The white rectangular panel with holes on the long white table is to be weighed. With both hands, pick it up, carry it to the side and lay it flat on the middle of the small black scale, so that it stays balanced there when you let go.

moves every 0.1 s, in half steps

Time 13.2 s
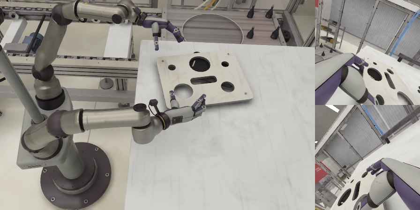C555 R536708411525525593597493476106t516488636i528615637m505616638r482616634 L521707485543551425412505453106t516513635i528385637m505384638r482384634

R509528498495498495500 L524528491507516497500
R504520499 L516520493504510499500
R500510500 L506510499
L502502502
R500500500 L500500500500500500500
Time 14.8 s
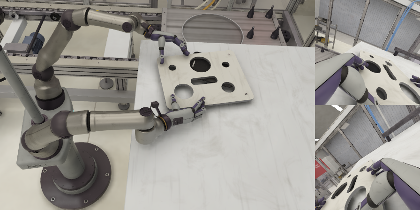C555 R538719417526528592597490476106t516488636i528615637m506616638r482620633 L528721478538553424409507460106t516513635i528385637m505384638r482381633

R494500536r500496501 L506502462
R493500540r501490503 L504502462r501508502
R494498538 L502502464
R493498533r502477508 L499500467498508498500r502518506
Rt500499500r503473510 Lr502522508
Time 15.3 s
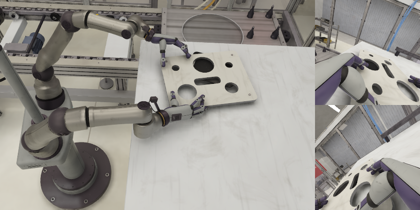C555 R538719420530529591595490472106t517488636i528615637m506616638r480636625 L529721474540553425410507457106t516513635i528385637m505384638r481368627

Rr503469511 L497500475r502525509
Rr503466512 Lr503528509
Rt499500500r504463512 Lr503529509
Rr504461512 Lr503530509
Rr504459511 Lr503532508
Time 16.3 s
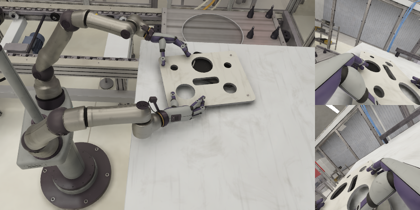C555 R538718418532529590595489470106t518487636i528615637m505616638r482624631 L529720476541554426410509457106t518514635i528385637m506384638r482376631

R492468537 L498470471t498498500r503537506
R491464539r504458504 L499468469t498498501r504538506
R494470538t496501500 L499474467r504539505
R493482540 L499486467495514497500t497498501r504539505
hold
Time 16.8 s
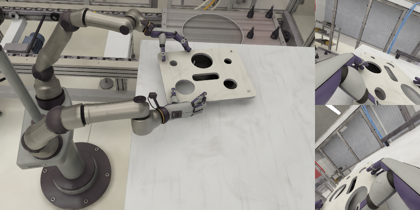C555 R538711417533529590594488470106t519487635i528615637m505616638r482619633 L529713476542553427411509456106t518513636i528385637m505384638r482381633

Rt495502500 L499500467t496498500
Rr504462503
hold
Rt495503500r504462504
Lr503537504
Rt496504501
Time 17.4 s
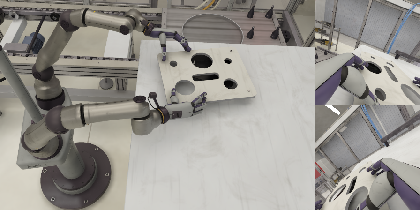C555 R538711417533529590594488469106t517488635i528615637m506616638r482619632 L529713476542553426411509456106t516511636i528385637m505384638r482382633

Rt496504501 Lt497500500
Rt496504501
Rt496504500 Lt496500500
Lt497500500
Lt498500500
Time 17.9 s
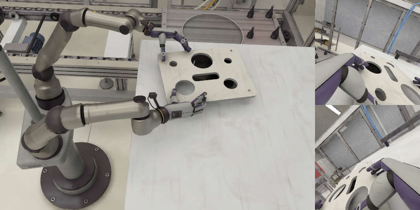C555 R538711417533530590594488469106t516491636i528615637m506616638r482619632 L529713476542553426411509456106t515512636i528385637m505384638r482382633

Rr504462504 Lt499500500r503537503
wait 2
Rt497501500 Lt499499500
hold
Lt499499500
R496498548 L502498470
R500496557 L507496479t499499500
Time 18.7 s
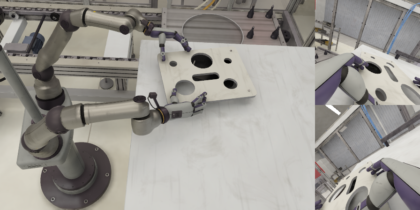C555 R539711417533529590594488469106t517492636i528615637m506616638r482619632 L529713476542553426411509456106t516513635i528385637m505384638r482383633

R505496569r503463504 L514496491493512496500
R513496581504482501500 L522496501489510495500
R520498588 L527500508489510494500
R520500595 L528504514489510494500
R521506593 L528508512489512494500r503534503
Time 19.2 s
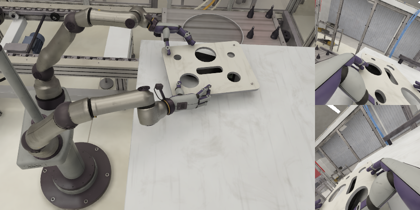C555 R544710428532530590595489470106t517492636i528615637m506616638r482619632 L535712487547548426413509451106t517512635i528385637m505384638r482385634

R517512583 L524514503491512494500
R511518572 L519518490491512494500t499499500r503533503
R502518564 L514520483t499498500
R500520555 L509524475495514497500
R496520548r503463505 L503524468t499498501r503532504
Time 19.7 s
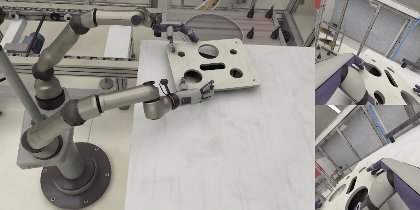C555 R549714435532530590595489470106t518492636i528615637m505616638r482619632 L539716495550544426415510449106t517511635i528385637m506384638r482385634

R493520543 L502522464t498498501
R491518541 L502520462496516499500t498498501
R493514541 L503516460t498498500
R493508541504482501500t495500499 L500512461496516501500
R493506541503482503500 L502510462495516503500
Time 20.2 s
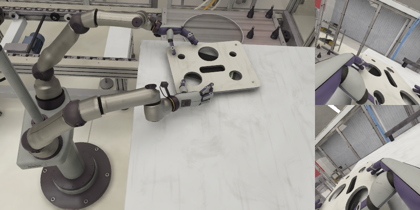C555 R549718436532530590595489469106t517493636i528615637m505616638r482620633 L539720495550544425415510449106t516508636i528385637m506384638r482383634

Rr504462504 Lt500503500
Rt496501500 Lt501504500
Rr504461504
Rt497501500 Lt501501500r503534503
hold
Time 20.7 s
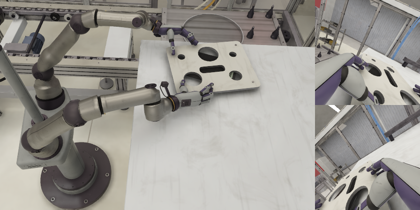C555 R549718436532530590595489470106t516493636i528615637m505616638r482620633 L540720495550544425415509449106t516512636i528385637m505384638r482383634

hold
Rt498501500 Lr503534503
hold
R493504540r504460503
R498504536 L505506468r503535503
